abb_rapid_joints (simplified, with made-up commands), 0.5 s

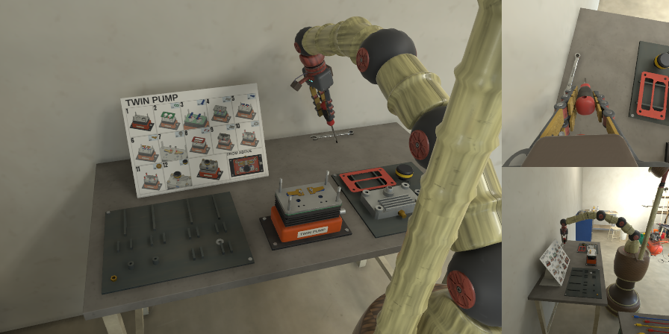R joints -5 51 12 45 -23 66 83, 871 -23 950, 14 -35 -93, -94 -35 0, 31. Torso joints 175. Base. Camera -275 417 1582, 80 -12 -59, -15 -99 0
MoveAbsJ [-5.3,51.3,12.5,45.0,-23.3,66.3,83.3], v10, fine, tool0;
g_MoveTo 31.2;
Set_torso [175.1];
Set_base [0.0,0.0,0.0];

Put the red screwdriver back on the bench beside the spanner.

MoveAbsJ [-5.5,52.0,13.3,46.0,-14.1,65.3,80.3], v150, fine, tool0;
g_MoveTo 29.2;
Set_base [0.1,-0.1,0.0];
